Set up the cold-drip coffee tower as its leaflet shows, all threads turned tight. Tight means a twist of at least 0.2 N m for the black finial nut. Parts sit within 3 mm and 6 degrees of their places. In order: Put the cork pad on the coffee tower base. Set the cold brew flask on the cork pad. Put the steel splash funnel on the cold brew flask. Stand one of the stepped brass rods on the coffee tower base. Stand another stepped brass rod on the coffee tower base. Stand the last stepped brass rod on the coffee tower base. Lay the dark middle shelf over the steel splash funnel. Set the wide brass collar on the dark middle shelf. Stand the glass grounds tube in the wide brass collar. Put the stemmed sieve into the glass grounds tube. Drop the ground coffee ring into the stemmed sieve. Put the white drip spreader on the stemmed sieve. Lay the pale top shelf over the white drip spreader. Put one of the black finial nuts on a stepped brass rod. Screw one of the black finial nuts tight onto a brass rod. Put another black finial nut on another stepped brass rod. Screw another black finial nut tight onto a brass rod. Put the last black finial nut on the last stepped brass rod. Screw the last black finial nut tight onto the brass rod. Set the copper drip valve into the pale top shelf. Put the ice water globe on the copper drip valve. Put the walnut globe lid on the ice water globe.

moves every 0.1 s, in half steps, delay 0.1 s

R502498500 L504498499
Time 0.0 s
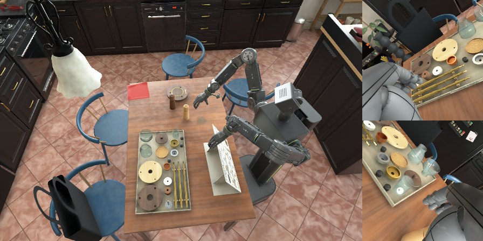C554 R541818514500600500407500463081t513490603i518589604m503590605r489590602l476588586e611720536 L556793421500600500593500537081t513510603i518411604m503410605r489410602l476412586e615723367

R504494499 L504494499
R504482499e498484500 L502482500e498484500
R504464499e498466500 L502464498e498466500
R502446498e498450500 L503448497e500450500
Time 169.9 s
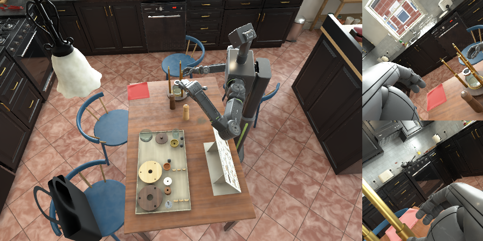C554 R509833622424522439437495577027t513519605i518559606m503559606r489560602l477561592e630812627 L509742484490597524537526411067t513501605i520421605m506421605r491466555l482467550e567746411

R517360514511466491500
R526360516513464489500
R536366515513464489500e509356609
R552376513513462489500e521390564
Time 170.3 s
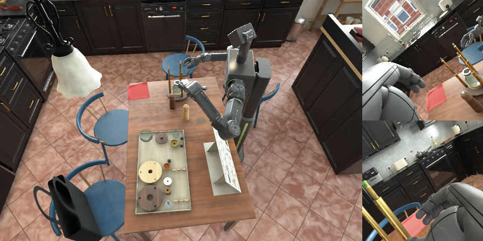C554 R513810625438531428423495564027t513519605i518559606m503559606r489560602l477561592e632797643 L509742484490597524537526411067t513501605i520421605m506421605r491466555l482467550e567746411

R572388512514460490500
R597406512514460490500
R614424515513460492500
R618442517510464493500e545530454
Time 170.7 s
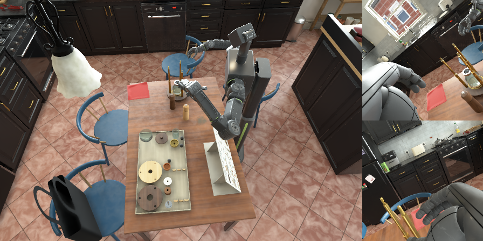C554 R524790627458542419411497545027t513520605i518559606m503559606r489560602l477561592e638783650 L509742484490597524537526411067t513501605i520421605m506421605r491466555l482467550e567746411

R612456518510468493500e534528458
R592468516507474493500
R570478512506480495500
R542488510
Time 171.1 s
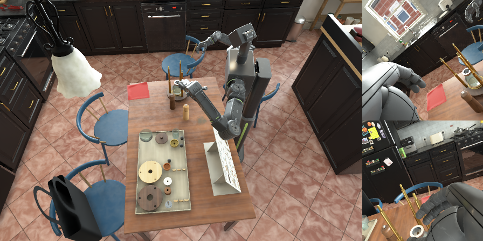C554 R544782629476549416404499527027t513520605i518559606m503559606r489560602l477561592e645787642 L509742484490597524537526411067t513501605i520421605m506421605r491466555l482467550e567746411

hold
hold
R502500501
hold
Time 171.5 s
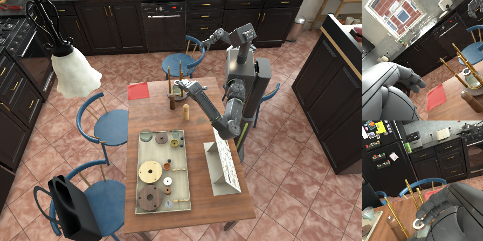C554 R549780630481551416402500522027t513520605i518559606m503559606r489560602l477561592e646787641 L509742484490597524537526411067t513501605i520421605m506421605r491466555l482467550e567746411

hold
hold
B499503499
B498511498
B496522495
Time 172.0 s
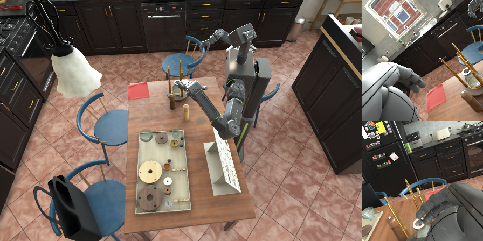C554 R550781630481550416402500522027t513520605i518559606m503559606r489560602l477561592e647787640 L509742484490597524537526411067t513501605i520421605m506421605r491466555l482467550e567746411

B494533492
B491543490
B490552488
B489558486
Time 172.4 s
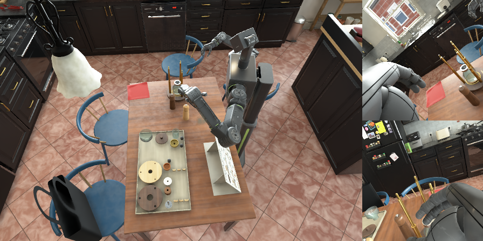C554 R553780615479550416403500524027t513520605i518559606m503559606r489560602l477561592e650787626 L508742470491597524535526410067t513501605i520421605m506421605r491466555l482467550e566746399

B489562485
B488563486
B488563486
B489560486
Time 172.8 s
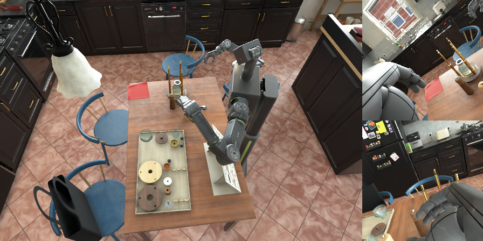C554 R557780590475550417404500529027t513520605i518559606m503559606r489560602l477561592e654787598 L507742447492597524531526408067t513501605i520421605m506421605r491466555l482467550e560746375

B490555487
B491547489
B492538491
B494528493
